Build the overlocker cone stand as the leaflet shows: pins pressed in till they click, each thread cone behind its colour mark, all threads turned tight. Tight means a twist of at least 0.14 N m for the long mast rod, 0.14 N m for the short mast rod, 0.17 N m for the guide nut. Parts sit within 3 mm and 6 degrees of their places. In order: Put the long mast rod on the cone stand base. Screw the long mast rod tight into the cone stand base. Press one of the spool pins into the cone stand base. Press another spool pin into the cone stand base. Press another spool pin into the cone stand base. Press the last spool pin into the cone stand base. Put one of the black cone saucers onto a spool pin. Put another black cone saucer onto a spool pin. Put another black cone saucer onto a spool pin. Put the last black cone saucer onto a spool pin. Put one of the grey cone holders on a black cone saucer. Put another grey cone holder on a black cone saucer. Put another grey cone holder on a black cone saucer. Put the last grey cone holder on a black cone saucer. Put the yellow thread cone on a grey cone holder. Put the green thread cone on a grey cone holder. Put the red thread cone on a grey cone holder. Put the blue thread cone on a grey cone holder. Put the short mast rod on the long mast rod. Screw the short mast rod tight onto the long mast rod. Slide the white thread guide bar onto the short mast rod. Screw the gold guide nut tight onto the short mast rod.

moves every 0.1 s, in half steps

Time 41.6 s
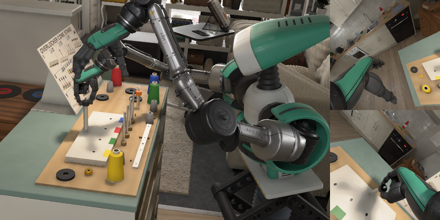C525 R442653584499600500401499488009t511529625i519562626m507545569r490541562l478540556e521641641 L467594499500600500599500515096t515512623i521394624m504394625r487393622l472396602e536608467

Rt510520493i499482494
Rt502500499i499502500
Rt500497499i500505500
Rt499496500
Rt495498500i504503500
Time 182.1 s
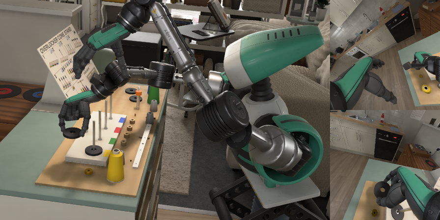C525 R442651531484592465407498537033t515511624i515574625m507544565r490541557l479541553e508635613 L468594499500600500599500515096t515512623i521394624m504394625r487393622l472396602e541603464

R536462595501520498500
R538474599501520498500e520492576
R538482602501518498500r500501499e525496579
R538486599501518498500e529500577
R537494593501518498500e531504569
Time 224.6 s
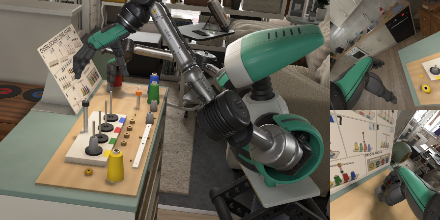C525 R452678694486599495463500593020t516522624i515572626m507544574r490540566l479539559e554642671 L467594499500600500599500515096t515512623i521394624m504394625r487393622l472396602e542602463

hold
hold
Rt500502500i500497500
Rt500504500i500495500
Ri500495500
Rt499504500i499495500
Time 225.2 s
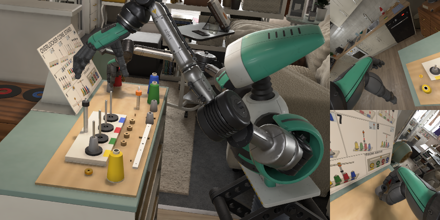C525 R452678694486599495463500593014t516526624i515567626m507544574r490540566l479539559e554642671 L468594499500600500599500515096t515512623i521394624m504394625r487393622l472396602e542602463

Rt499504500i500495500
Ri500494500
Rt500501500i500498500
Rt501504499i501494498
Rt501510497i502489496m500500497r500500497l500500498
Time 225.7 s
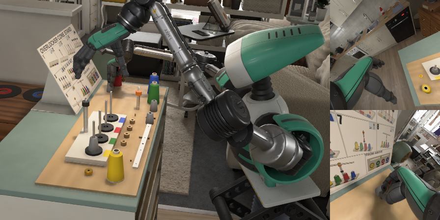C525 R452678694486599495463500593011t515528624i515563625m507544574r490540566l479539559e554642671 L468594499500600500599500515096t515512623i521394624m504394625r487393622l472396602e542602463

Rt501515496i502486495
R501494498500498500500i502487496m500500497r500500497l501500497
R501470496500494500500m500500497r500500497l501501497
R500442490500488500500m500500497r500500497
R499426474500484500500m500500497r500500497l500500498
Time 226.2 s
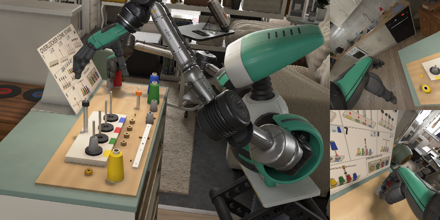C525 R452670692487599494458500591010t515529624i516563625m507544569r490540561l479540555e554641671 L467594499500600500599500515096t515512623i521394624m504394625r487393622l472396602e542602463

R503426457500480500500m500500497r500500497l500500498
R503432437500474500500
R504440422500470500500t501514496m500500497r500501498l500501498
R503450410500470500500
R504458402500472500500m500500497r499501498
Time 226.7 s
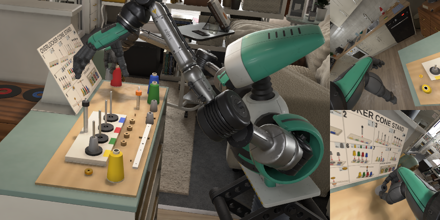C525 R453654673488599492437499578009t515529624i516563625m507544565r491541558l479540552e553639671 L468594499500600500599500515096t515512623i521394624m504394625r487393622l472396602e542602463

R504466395500472500500
R504470395500474500500m500501498r500501499l500501499e485492493
R504474395498474499500e479490491 Le498504503
R504472395498474499500
R506474394498474499500r499502499
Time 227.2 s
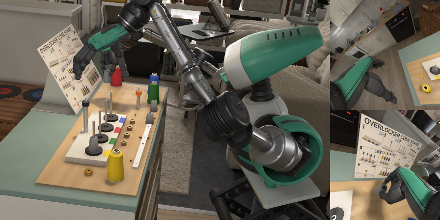C525 R454647645490599489421499561010t515529624i516563625m507545562r490541557l478541551e549638669 L468594499500600500599500515096t515512623i521394624m504394625r487393622l472396602e541603464

R503472394500476500500
R504474395500476500500
R506472394500476500500
R506472394498474499500e461484473
R504474395498474499500
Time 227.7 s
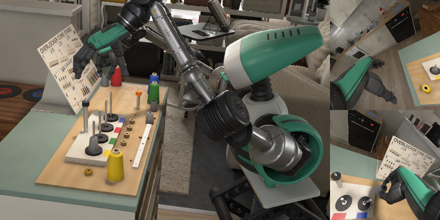C525 R455640617493599488409499542010t515529624i516563625m507545562r490543556l478541551e538636663 L467594499500600500599500515096t515512623i521394624m504394625r487393622l472396602e542602464

R504474395500474500500
R504476395500476500500
R504474395499474502500
R504476395499472502500e458482456
R504482395500470500500e463482457
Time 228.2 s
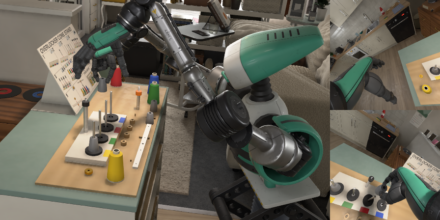C525 R456634590496599487402498519010t515529624i516563625m507545562r490543556l478541551e527632652 L468594499500600500599500515096t515512623i521394624m504394625r487393622l472396602e541602464

R505492401500468500500
R503500417497472500500
R504514435497480500500
R504528455500486500500
R502538471500486500500
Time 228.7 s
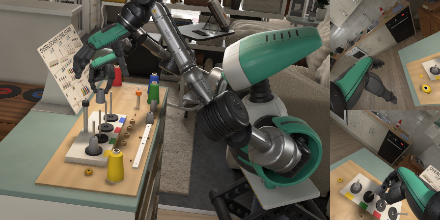C525 R457637572499599487400499499010t515529624i516563625m507545562r490543556l478541551e520631643 L468594499500600500599500515096t515512623i521394624m504394625r487393622l472396602e541603464

R500528487
R500510497
hold
hold
R500512500
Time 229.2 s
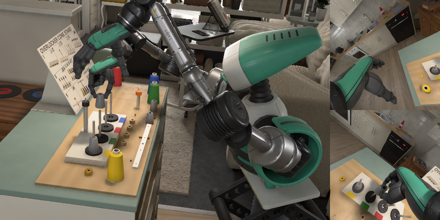C525 R457640571499599486400498496010t515529624i516563625m507545562r490543556l478541551e520633644 L468594499500600500599500515096t515512623i521394624m504394625r487393622l472396602e541603464

R500528500
R500542500
R502550501
R502564501
R502578501e517526521
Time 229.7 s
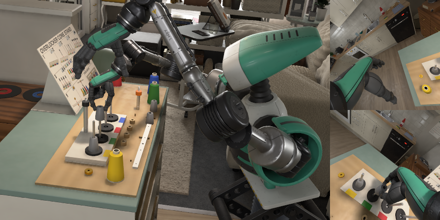C525 R457654571499599486400499496010t515529624i516563625m507545562r490543556l478541551e521638647 L468594499500600500599500515096t515512623i521394624m504394625r487393622l472396602e541603464

R502582501e517526521
R502576501e514524518
R502566501
R499542502
R500520500
